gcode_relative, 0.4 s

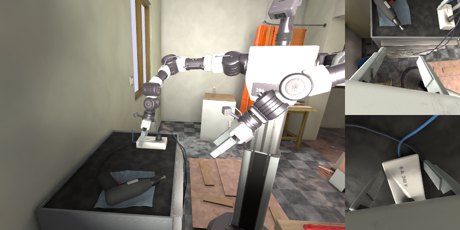R 320 -617 999, 10 -22 -97, -90 -43 0, 104. L 494 -145 1160, 11 -63 -77, -98 -18 0, 80. Camera 1059 -3 1463, -83 -47 -31, -50 87 2

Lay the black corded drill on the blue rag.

T1 G91 G1 X0.5 Y-0.4 Z-7.3
